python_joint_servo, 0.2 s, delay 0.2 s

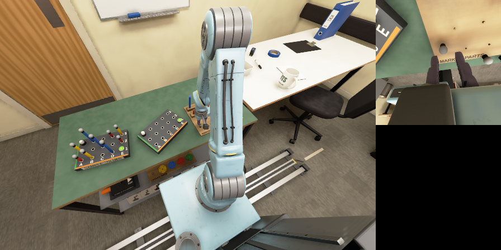R joints 19 31 1 135 -5 16 -21, 403 -110 62, 1 0 -100, 0 -100 0, 30. Torso joints 480. Camera 6 153 698, 52 -25 -81, -43 -90 0
arm.servo_j([0.325, 0.544, 0.015, 2.353, -0.085, 0.276, -0.368])
arm.gripper.move(0.030)
torso.move(0.480)

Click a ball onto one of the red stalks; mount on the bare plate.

arm.servo_j([0.323, 0.604, 0.013, 2.356, -0.068, 0.202, -0.348])
